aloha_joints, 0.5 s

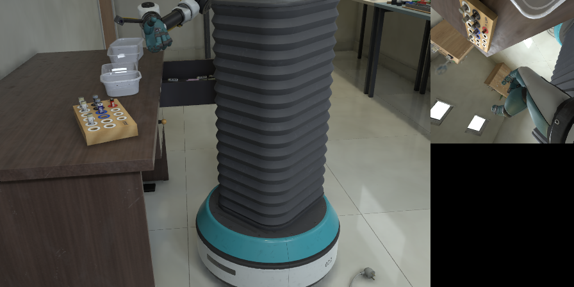R joints -24 38 109 -66 47 -93, 354 -151 938, 46 80 38, 21 32 -92, 38, tips 15 10 125, 15 83 126, 6 44 74, -10 40 66, -21 39 60. Torso joints 343. Base. Camera 1106 797 1141, -65 -63 -42, -68 73 -3
[-0.425, 0.661, 1.895, -1.144, 0.814, -1.623, 0.40, 0.015, 0.010, 0.125, 0.015, 0.083, 0.126, 0.006, 0.044, 0.074, -0.010, 0.040, 0.066, -0.021, 0.039, 0.060, 0.343, 0.000, 0.000, 0.000]

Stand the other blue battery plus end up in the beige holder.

[-0.588, 0.659, 1.827, -0.812, 1.009, -1.039, 0.39, 0.015, 0.010, 0.125, 0.015, 0.083, 0.126, 0.006, 0.044, 0.074, -0.009, 0.040, 0.066, -0.021, 0.039, 0.060, 0.343, 0.000, 0.000, 0.000]
